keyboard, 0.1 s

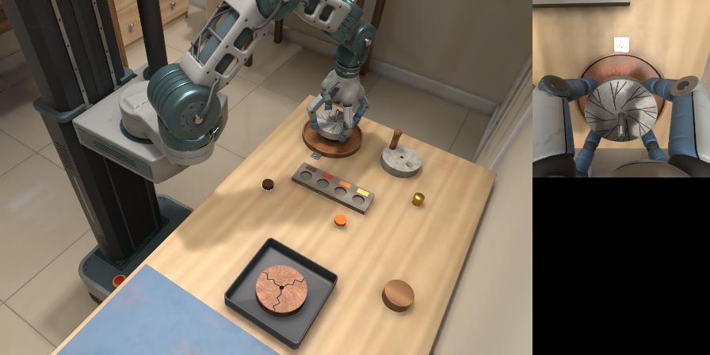R 225 734 885, -1 100 0, -22 0 98, 96, tips 0 -58 157, 58 0 157, 0 57 157, -58 0 157. Base. Camera 791, 4 74 67, 100 -5 0

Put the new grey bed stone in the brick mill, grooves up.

> f2 x15 thumb 0 -19 8 index 26 -1 15 middle 1 27 16 ring -27 -1 15
